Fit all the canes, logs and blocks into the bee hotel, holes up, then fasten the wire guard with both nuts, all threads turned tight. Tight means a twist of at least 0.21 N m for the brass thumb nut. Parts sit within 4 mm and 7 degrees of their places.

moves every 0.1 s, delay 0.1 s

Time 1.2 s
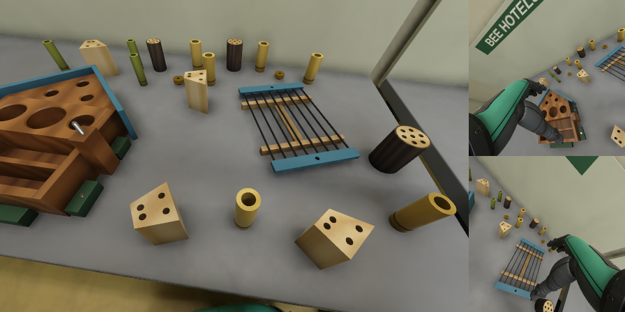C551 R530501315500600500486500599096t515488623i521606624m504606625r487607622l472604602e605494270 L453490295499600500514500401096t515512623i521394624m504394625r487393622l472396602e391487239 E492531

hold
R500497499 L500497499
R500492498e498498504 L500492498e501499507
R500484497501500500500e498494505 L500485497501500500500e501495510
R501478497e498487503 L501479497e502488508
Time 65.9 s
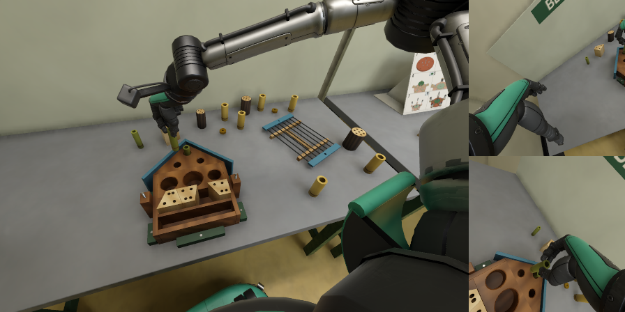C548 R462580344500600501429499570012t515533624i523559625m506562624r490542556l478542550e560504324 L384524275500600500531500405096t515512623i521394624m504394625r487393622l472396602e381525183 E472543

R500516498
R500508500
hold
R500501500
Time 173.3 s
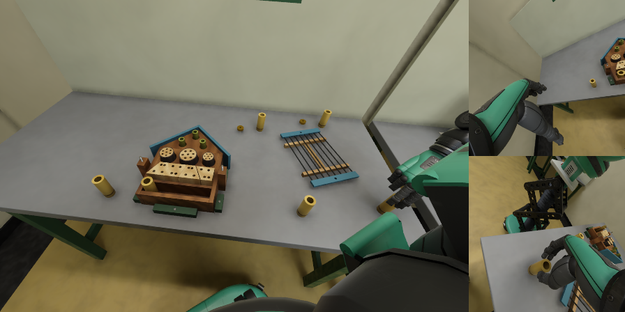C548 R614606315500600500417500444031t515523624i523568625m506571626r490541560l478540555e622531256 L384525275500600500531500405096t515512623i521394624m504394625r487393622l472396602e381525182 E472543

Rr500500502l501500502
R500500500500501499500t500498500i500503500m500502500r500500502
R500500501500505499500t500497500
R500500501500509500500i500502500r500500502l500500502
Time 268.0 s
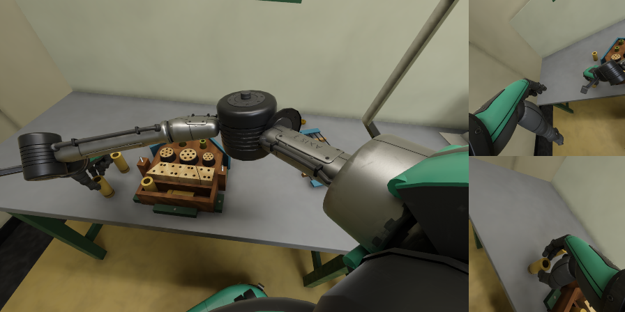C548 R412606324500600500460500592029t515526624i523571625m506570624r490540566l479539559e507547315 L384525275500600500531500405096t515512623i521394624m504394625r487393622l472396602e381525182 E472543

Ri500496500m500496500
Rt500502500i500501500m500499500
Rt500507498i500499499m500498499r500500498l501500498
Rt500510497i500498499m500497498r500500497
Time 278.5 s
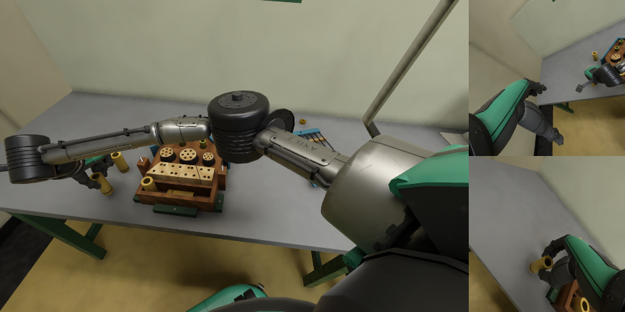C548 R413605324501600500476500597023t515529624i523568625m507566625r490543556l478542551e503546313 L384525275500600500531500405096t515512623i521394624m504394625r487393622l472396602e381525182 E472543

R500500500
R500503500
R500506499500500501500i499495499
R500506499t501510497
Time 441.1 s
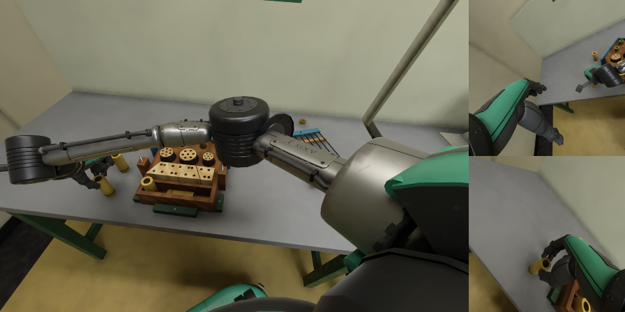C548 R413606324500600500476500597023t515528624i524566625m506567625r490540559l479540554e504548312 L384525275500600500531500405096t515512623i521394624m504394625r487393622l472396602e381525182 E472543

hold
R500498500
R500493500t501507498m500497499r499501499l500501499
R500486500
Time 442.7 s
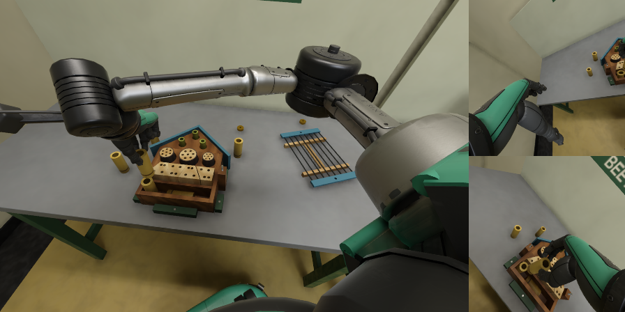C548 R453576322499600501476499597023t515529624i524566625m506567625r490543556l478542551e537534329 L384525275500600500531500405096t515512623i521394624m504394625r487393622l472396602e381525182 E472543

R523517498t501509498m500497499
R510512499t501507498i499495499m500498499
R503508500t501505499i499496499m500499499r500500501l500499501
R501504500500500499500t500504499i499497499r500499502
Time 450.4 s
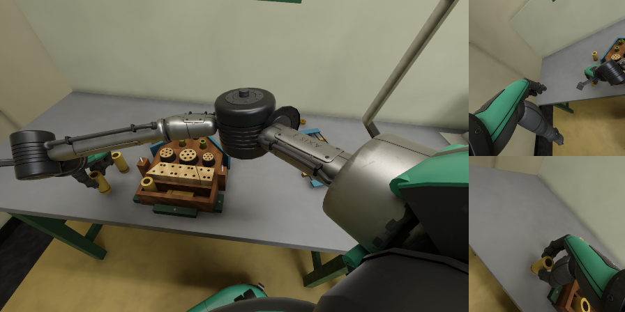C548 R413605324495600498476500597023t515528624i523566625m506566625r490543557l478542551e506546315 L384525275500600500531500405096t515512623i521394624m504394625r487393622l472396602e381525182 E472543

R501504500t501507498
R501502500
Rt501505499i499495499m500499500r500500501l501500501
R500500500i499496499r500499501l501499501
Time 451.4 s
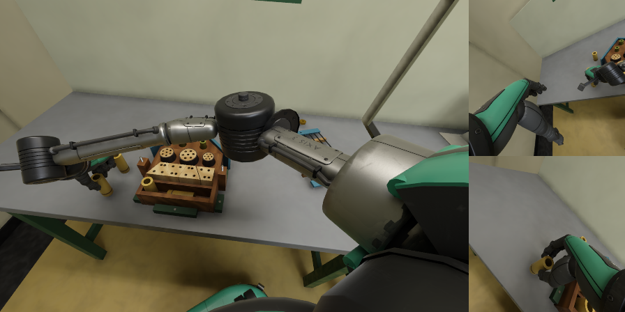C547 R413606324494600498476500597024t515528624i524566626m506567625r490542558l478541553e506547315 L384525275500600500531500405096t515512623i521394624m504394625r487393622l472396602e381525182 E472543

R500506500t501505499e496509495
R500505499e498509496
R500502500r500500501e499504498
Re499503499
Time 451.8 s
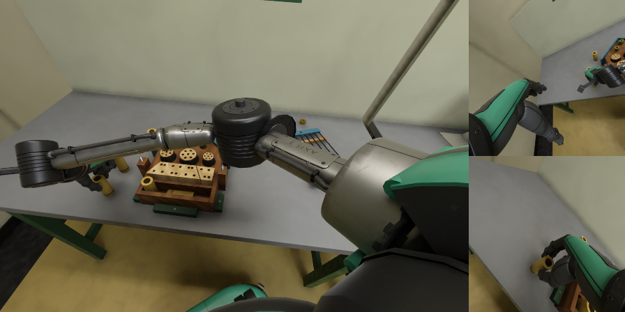C548 R413608324497600500476499597024t515528624i524566626m506567625r490542558l478541553e505550313 L384525275500600500531500405096t515512623i521394624m504394625r487393622l472396602e381525182 E472543

hold
R500500500500500499500
hold
hold
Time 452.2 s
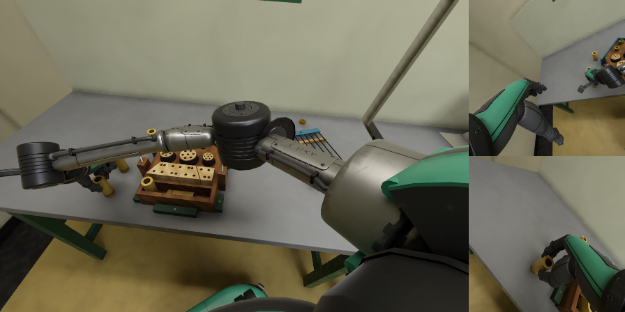C548 R413609324497600500476499597024t515528624i524566626m506567625r490542559l478541553e505551313 L384525275500600500531500405096t515512623i521394624m504394625r487393622l472396602e381525182 E472543

Rt500504499i500497499
Rt500501500i500499500m500499500
Rt500499500i500501500m500501500
Rt500499500m500502500
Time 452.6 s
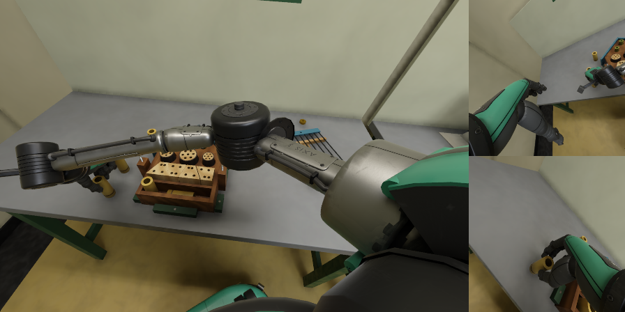C548 R413609324498600500476499597024t515527624i524567625m506567625r490542559l478541553e504550312 L384525275500600500531500405096t515512623i521394624m504394625r487393622l472396602e381525182 E472543

Rt500498500i500502500m500503500
Rt500498500i500503500m500503500
Rt500494500i500506500m500506500r500500501l500500501
Rt500489500i500510500m500510500r500498503l500498503
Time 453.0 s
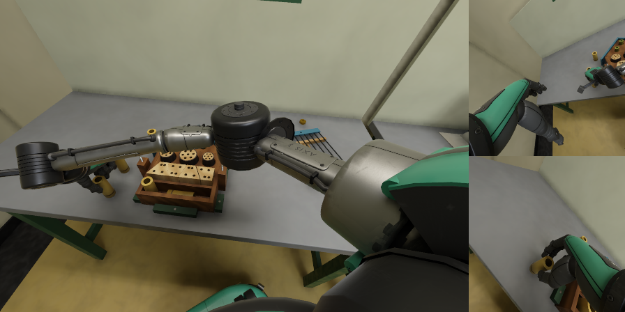C548 R413609324498600500476499597029t515525625i524569626m506570625r490542559l478541553e505550312 L384525275500600500531500405096t515512623i521394624m504394625r487393622l472396602e381525182 E472543

Rt500490500i500509500m500509500r500498503
Rr500498503l501499503
Rr500500502l501499502
Rr500500502l501500502
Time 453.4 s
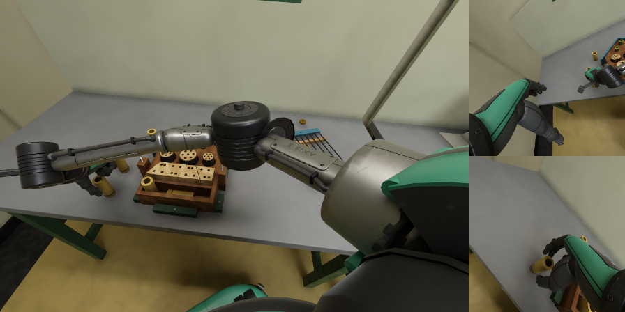C548 R413609324498600500476499597050t515515625i524579626m506580625r490540562l478539556e505550312 L384525275500600500531500405096t515512623i521394624m504394625r487393622l472396602e381525182 E472543

Rt500499500r500500502l500500502
hold
Rr500501502
Rl500500501
hold
R501498500
R501492500
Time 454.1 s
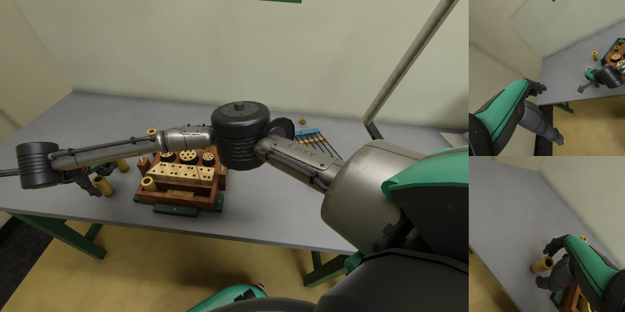C548 R413609324498600500476499597051t515514625i524580626m506580625r491540566l479539560e505550312 L384525275500600500531500405096t515512623i521394624m504394625r487393622l472396602e381525182 E472543

R500484500
R500470500
R501458500
R501456499500500499500e499479505
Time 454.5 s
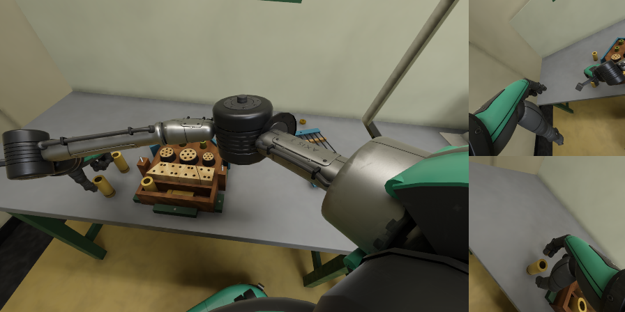C548 R413600325498600500476499597051t515514625i524580626m506580625r491540566l479539560e505548313 L384525275500600500531500405096t515512623i521394624m504394625r487393622l472396602e381525182 E472543

R500462499e497479503
R500473499e497483501
R500482500500500499500e498487500
R500491500e499492500
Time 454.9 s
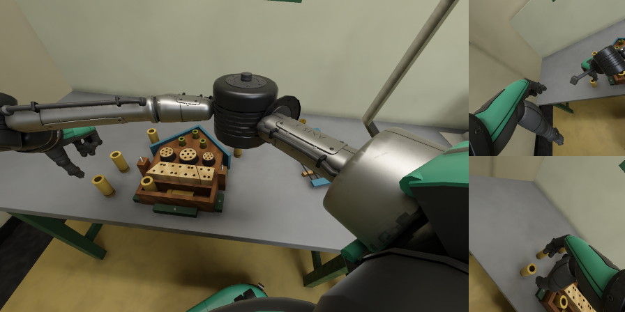C548 R413586324499600500476499597051t515514625i524580626m506580625r491540566l479539560e505540315 L384525275500600500531500405096t515512623i521394624m504394625r487393622l472396602e381525182 E472543

hold
hold
hold
R499506500t500503500i500497500m500498500
R499514500i500498500m500499500
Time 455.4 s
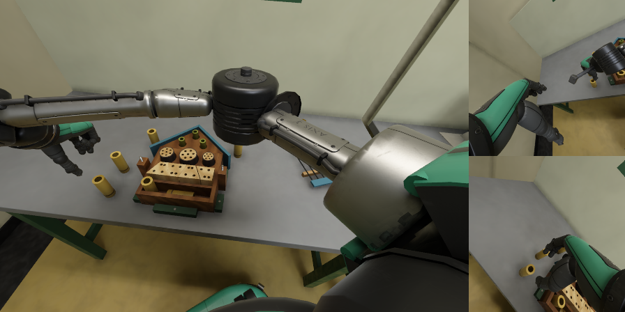C548 R413585324499600500476500597051t515514625i524580626m506580625r491540566l479539560e504538315 L384525275500600500531500405096t515512623i521394624m504394625r487393622l472396602e381525182 E472543

R499523500499500499500t501508499i500496499m500497499r499500498l500501498
R499527500t500500499i500499500m500500501r499500500l501500500
R499522500t500504500i500497500m500498500r500500499
R500513500t500499500i500500501r500500501l500500501
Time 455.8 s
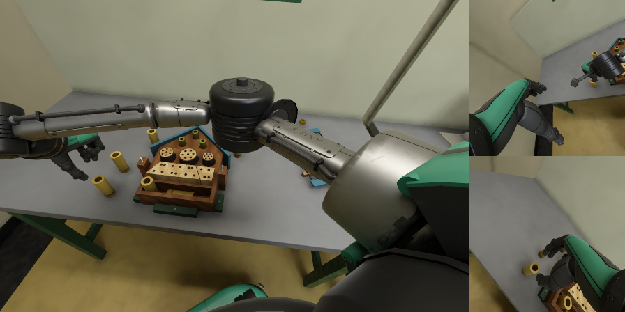C548 R413593324501600499476501597043t515519624i524576625m506578625r490540565l479539559e503542314 L384525275500600500531500405096t515512623i521394624m504394625r487393622l472396602e381525182 E472543

R500506500t500503500i500499500
R501503500t500498500i500501500m500499500
hold
hold
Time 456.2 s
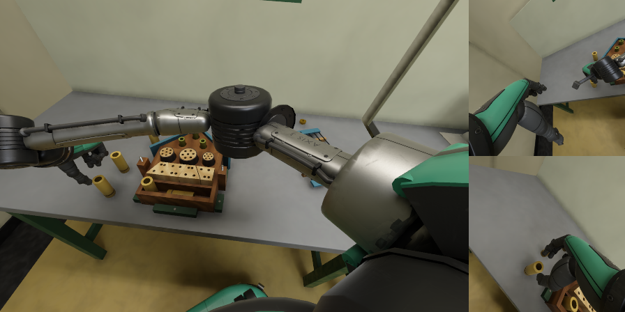C548 R412597324500600500476501597042t515519624i524575626m506577625r490540566l478539560e503544313 L384525275500600500531500405096t515512623i521394624m504394625r487393622l472396602e381525182 E472543

R500500500t500499500
hold
R500500500
hold
R500501500t500502500i500498500m500498500
R500505500t500504500i500497500r500500499
R501511500501500500500t500502500r500499500
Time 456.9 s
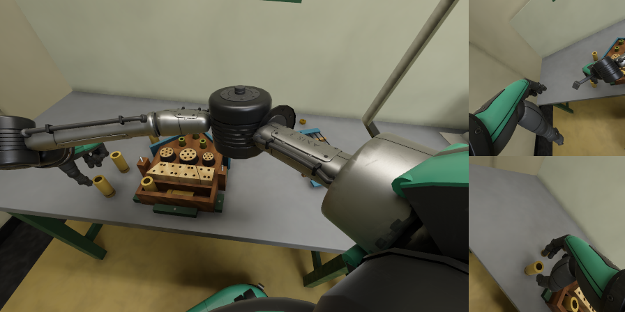C548 R412598324500600500476501597042t515518624i524575626m506575625r490540566l478539560e503544313 L384525275500600500531500405096t515512623i521394624m504394625r487393622l472396602e381525182 E472543

R501515501t500501500r500499500
R500517501t500506499i500496499m500497499r500500499l501500499e500504499
R500514500t500503500i500497500m500496500r500501500l501500500
R500509499t500503500m500499500
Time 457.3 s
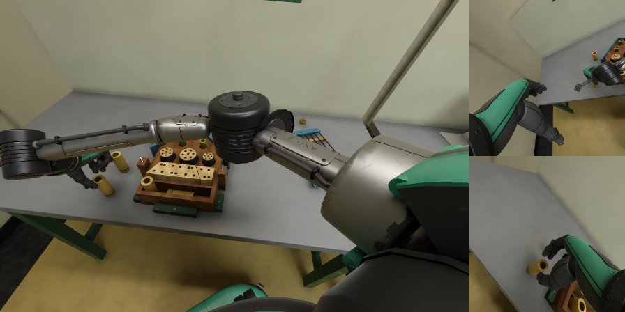C548 R413604325500600500476500597035t515523624i524571625m506573624r490540566l479539559e503546313 L384525275500600500531500405096t515512623i521394624m504394625r487393622l472396602e381525182 E472543

Rt500499501m500500501
R500501500t500501500i500499500m500499500
Rt500507499i500496499m500496499r500500498l500500498
Rt500504500i500495500m500496500r500499500l500499500
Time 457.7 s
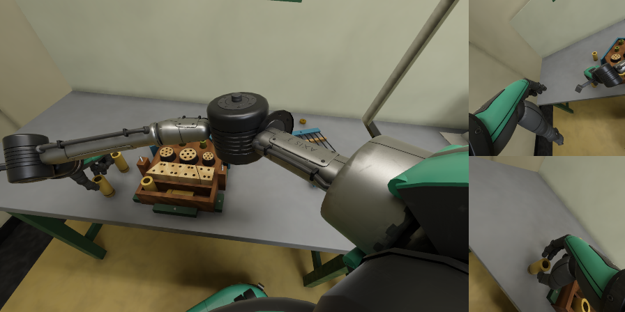C548 R413605325500600500476500597032t515524624i524570625m506571625r490540566l479539560e503547313 L384525275500600500531500405096t515512623i521394624m504394625r487393622l472396602e381525182 E472543

Rt500503500m500496500
Rt500497501i500501500m500497501r500500501l500500501
Rt500503499i500499499m500501500
Rt501509498i499496499m500499499r500501498l500501498
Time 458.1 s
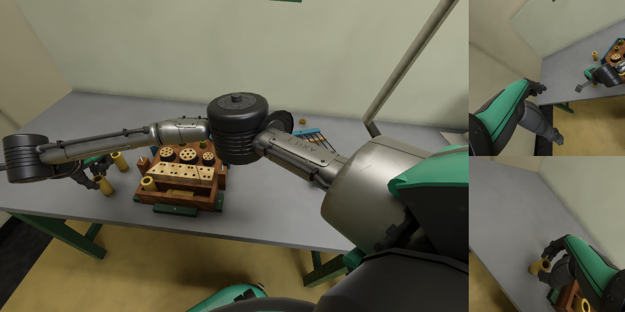C548 R413605324500600500476500597027t515525625i524567625m506567625r490540566l479539560e503547312 L384525275500600500531500405096t515512623i521394624m504394625r487393622l472396602e381525182 E472543

Rt501512497i499494499m500497498r500500497l501500497
Rr500500497l501500497
Rt501510498i499493499m500495499r500500497l501501497
Ri499493498r500500497l501500498
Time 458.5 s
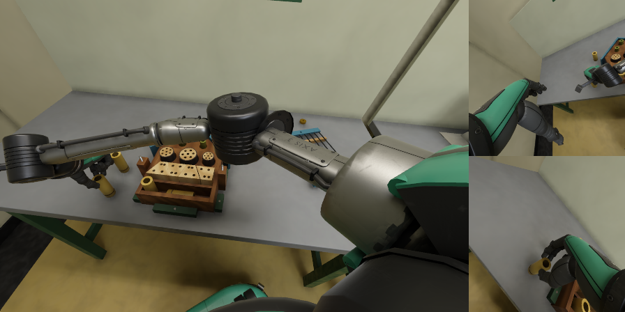C548 R413605324500600500476500597023t515529624i524567625m506568624r490540563l479539557e503547312 L384525275500600500531500405096t515512623i521394624m504394625r487393622l472396602e381525182 E472543

Rt501511498i499492498m500495499r500500497l500500498
Rt501512497m500495498r500500497l500500498
hold
Rt501510498i499494499m500496499r500501497l500501498
Rl500501498
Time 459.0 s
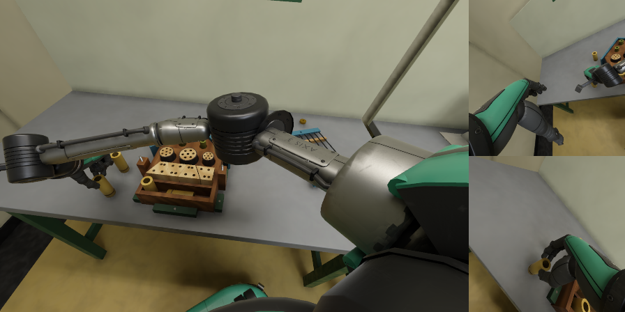C548 R413605324500600500476500597023t515528624i524566625m506567625r490540559l479540554e503547312 L384525275500600500531500405096t515512623i521394624m504394625r487393622l472396602e381525182 E472543

Rt501509497m500497499
R501497500t500508498i500495499r499501499l500501499
R500491500t500506499i500496499m500498500
R500478500r500502500
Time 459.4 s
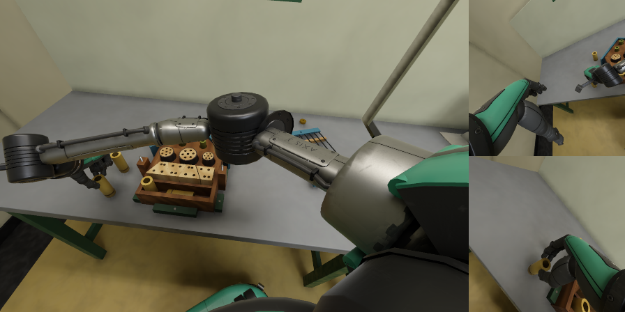C548 R413605324500600500476500597023t515528624i524566626m506567625r490541557l478541552e503547313 L384525275500600500531500405096t515512623i521394624m504394625r487393622l472396602e381525182 E472543

R500463499
R503450500t501506499m500498499l500500501
R507441499t501504499i499497499m500499499r500500501e505471508
R521446498t501503499i499498499r500499502l501499502e516465515
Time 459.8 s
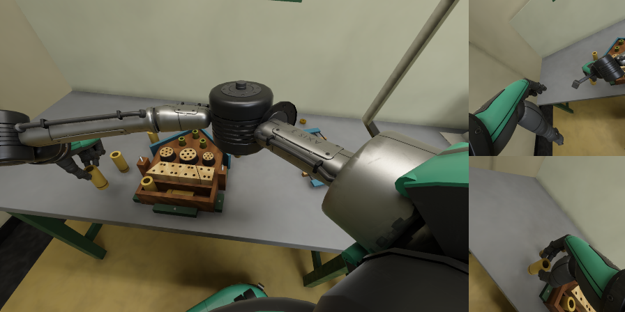C548 R413592324500600500476500597024t515528625i524566626m506567625r490543557l478542552e504542314 L384525275500600500531500405096t515512623i521394624m504394625r487393622l472396602e381525182 E472543

R542462496r500499503l501499502e535472524
R559481496t501505499i500497499l501499502e550488528
R567493496t501509498i499495499m500497499r500500501e556498526
R568500496t501512498i499494499m500496499r499501498l500501499e558502521
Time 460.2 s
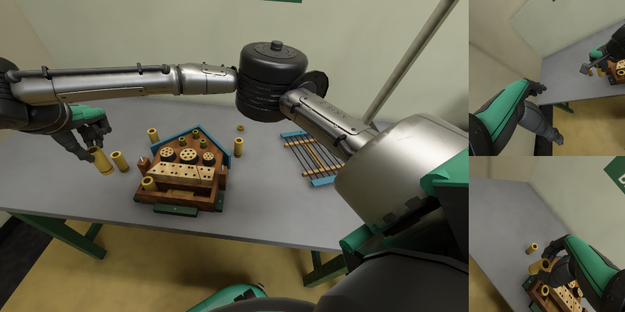C548 R428575323500600501476499597025t515527624i524566625m506567625r490542560l479540554e516531323 L384525275500600500531500405096t515512623i521394624m504394625r487393622l472396602e381525182 E472543

R566504495t501511497l500501498e558504516
R558507495i499493498m500495499r500501497e552505510
R547514496t501508498i499494498m500496499l500500498e543507505
R531517498t501507499
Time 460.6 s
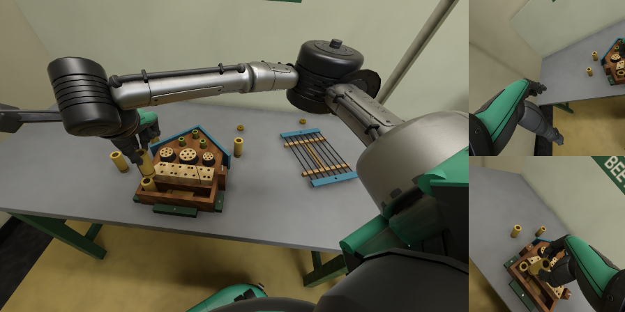C548 R453576321499600501476499597023t515528624i524566626m506567625r490543558l478541553e539533330 L384525275500600500531500405096t515512623i521394624m504394625r487393622l472396602e381525182 E472543

R516514499m500497499
R505510499m500498499
R501506500t501507498i500496499
R500503500l501500501
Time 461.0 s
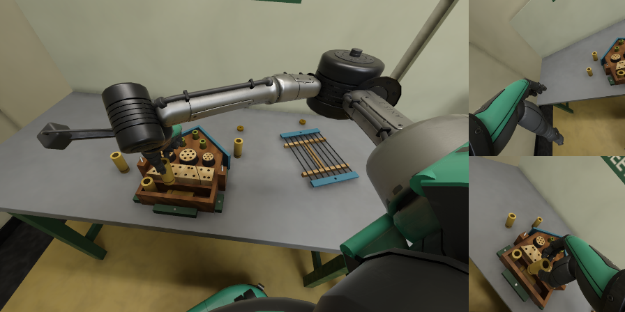C547 R462582321500600500476500597024t515527625i524565625m506567625r490543557l478541551e547535330 L384525275500600500531500405096t515512623i521394624m504394625r487393622l472396602e381525182 E472543

R501501500t501506499m500499500r500499501
Rt501507499m500498500l500500502
Rt501509498i499495499m500497499l500500501
Rt501508498r499501499
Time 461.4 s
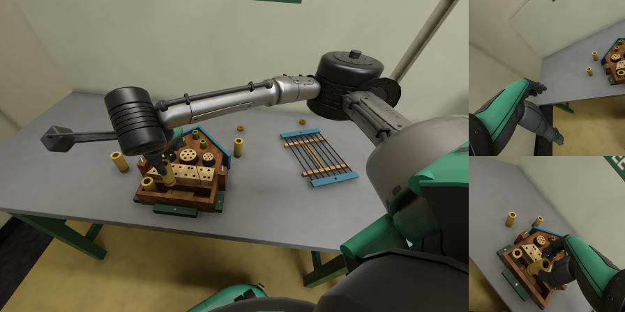C547 R462583321500600500476500597024t515527625i524565625m506567625r490542558l479541552e547536330 L384525275500600500531500405096t515512623i521394624m504394625r487393622l472396602e381525182 E472543

Rt501507498i499496499m500498499l500500499
Rt501506498r499500500
R500501500t501505499m500499500l501500500
R499502500500500499500t501507499m500498500r500500501
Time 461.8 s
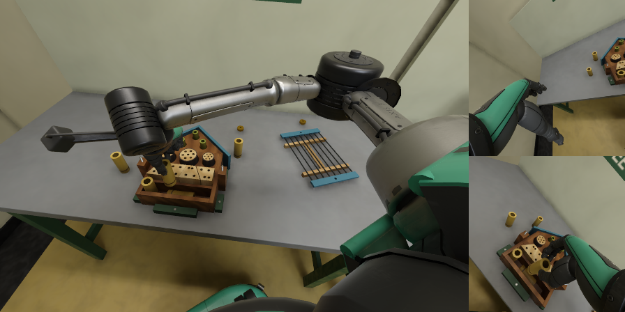C547 R462583321500600500476500597024t515527624i524566625m506567625r490543557l478541552e547536330 L384525275500600500531500405096t515512623i521394624m504394625r487393622l472396602e381525182 E472543

R499506500500500498500t502510498i499494499m500497499
R500509500m500496499r500501499l500500499
R499512500t501509498
R498512500t501507498i499495498m500497499
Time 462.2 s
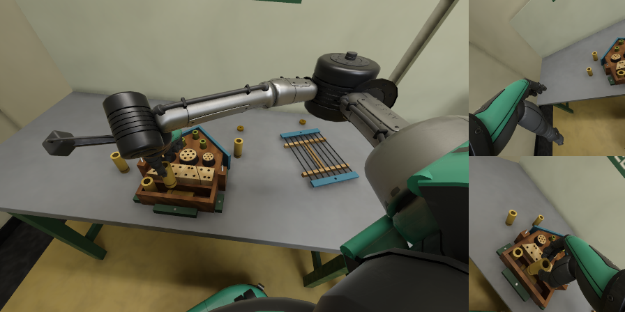C547 R462585321502600500476500597023t516528624i524566626m506567625r490542558l478541552e546537330 L384525275500600500531500405096t515512623i521394624m504394625r487393622l472396602e381525182 E472543

R497509500t501506499i499496499m500498500
R498506500t501505499m500499500r500499501l501500501
R499503500r500499502l501500502
hold
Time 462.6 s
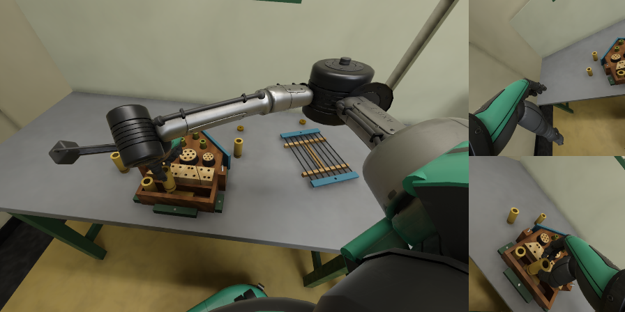C547 R461589321502600500476501597024t516527625i524566626m506567626r490543557l478541552e545539330 L384525275500600500531500405096t515512623i521394624m504394625r487393622l472396602e381525182 E472543

R500500500t500505499i500496499r500500502l500499502
Rt500504499i500497499r500499502
Rm500499499
Rl501500501
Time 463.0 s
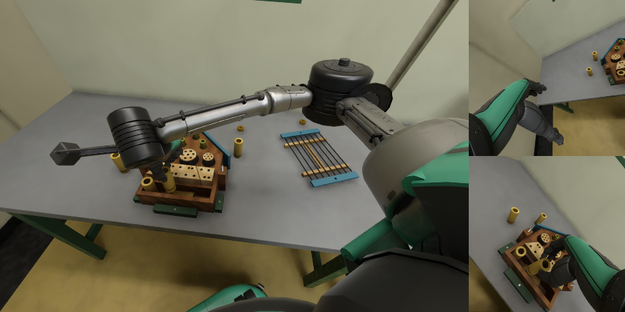C547 R461589321502600500476500597024t515527625i524566626m506567626r490542560l478540554e545539330 L384525275500600500531500405096t515512623i521394624m504394625r487393622l472396602e381525182 E472543

Rr500500501l501500501
R500501500t501508498i499496499m500498499l501500500
R501502501501500501500t501509498i499495499m500497499r500501498l500501499
R501505501502500501500t501509498l500501498
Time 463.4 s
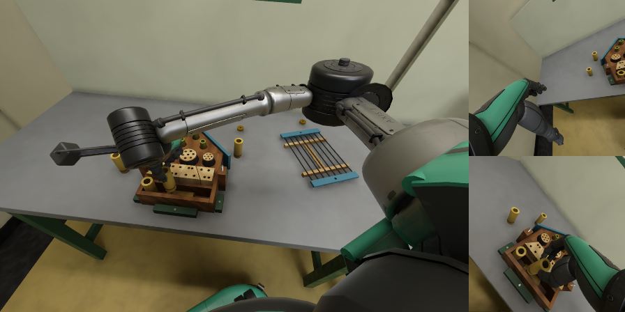C547 R461590321502600500476500597024t515527624i524566625m506567625r490541561l479540555e545539330 L384525275500600500531500405096t515512623i521394624m504394625r487393622l472396602e381525182 E472543

R501507501t501510498i499494498m500496499r500501497l500501498
R500508500t501509498r500501497l500501498
R500507500m500497499l500501498
R500505500
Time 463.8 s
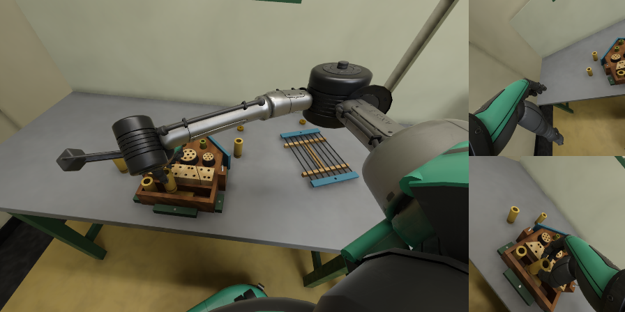C547 R461592322501600502476499597023t515528624i524565625m506567625r490542558l478541553e545540330 L384525275500600500531500405096t515512623i521394624m504394625r487393622l472396602e381525182 E472543

hold
R500501500
hold
hold
